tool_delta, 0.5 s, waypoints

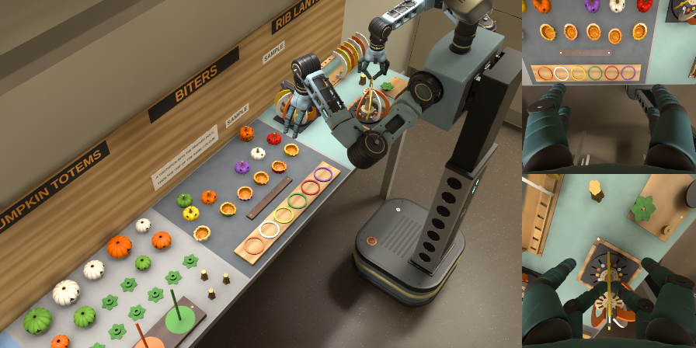R 437 1355 1737, 1 100 1, 99 -1 -16, 87, tips 19 -52 131, 19 51 131, -19 8 130, -19 -8 129. L 118 1174 1262, 0 100 0, 64 0 76, 112, tips 19 66 131, 19 -66 131, -19 -66 131, -19 66 131. Base. Camera 1514, -1 75 66, 100 2 0

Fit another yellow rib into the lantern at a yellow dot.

R500500510499500500499i500500500m500495498r500505498 L500500500 B500500500
